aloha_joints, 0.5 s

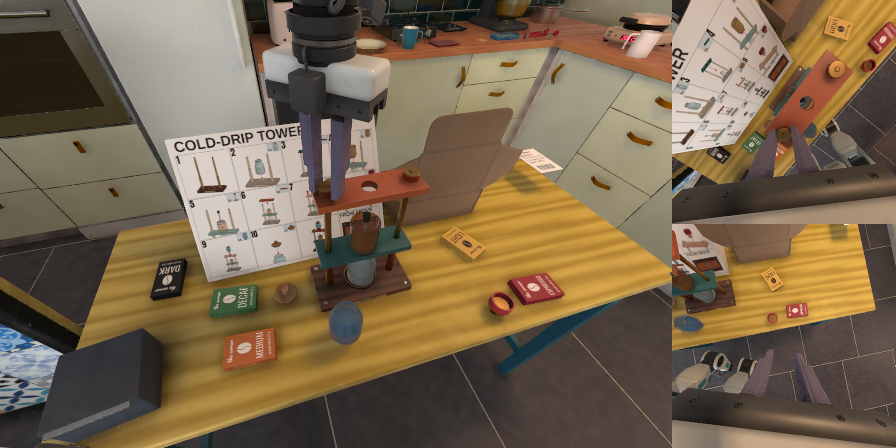R joints 149 80 -116 126 -70 101 43, 343 -339 294, 21 2 -98, 7 -100 0, 39. L joints 122 19 -105 86 -60 90 42, 458 68 277, -1 1 -100, -36 -93 -1, 25. Torso joints 331. Base. Head 8 46. Camera 150 11 522, 69 10 -72, 14 -99 0
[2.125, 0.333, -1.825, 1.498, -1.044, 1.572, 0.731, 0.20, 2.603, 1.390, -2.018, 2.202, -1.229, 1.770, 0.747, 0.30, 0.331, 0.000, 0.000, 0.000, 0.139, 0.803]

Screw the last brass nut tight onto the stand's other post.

[2.016, 0.357, -1.680, 1.499, -1.145, 1.654, -0.265, 0.12, 2.601, 1.391, -2.019, 2.202, -1.231, 1.769, 0.746, 0.30, 0.332, 0.000, 0.000, 0.000, 0.137, 0.803]
